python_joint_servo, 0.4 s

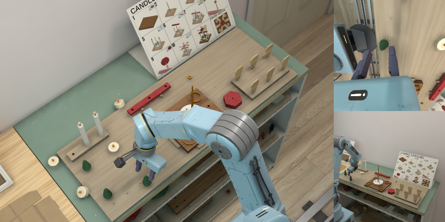R joints -9 17 4 116 10 57 59, 457 157 102, -6 34 -94, 98 21 1, 42. Torso joints 451. Base. Camera -111 452 1400, 44 -32 -84, -65 -76 -5
arm.servo_j([-0.164, 0.304, 0.071, 2.026, 0.178, 0.990, 1.027])
arm.gripper.move(0.042)
torso.move(0.451)
base.move(0.000, 0.000, 0.000)

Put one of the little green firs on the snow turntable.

arm.servo_j([-0.159, 0.339, 0.077, 2.076, 0.236, 0.897, 1.007])
